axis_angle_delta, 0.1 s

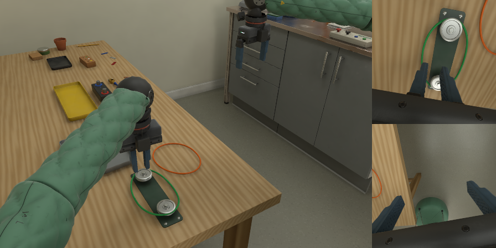R 871 -246 264, 0 0 -100, 0 -100 0, 110. L 788 261 116, 1 0 -100, -22 -98 0, 22. Camera 203 571 651, 66 -53 -53, -62 -78 0

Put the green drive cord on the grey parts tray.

right position: 0.0 0.0 -0.1; rotation: 0.50 -0.76 0.42 0.1
left position: -3.5 -2.9 -2.3; rotation: 0.00 0.01 -1.00 8.0
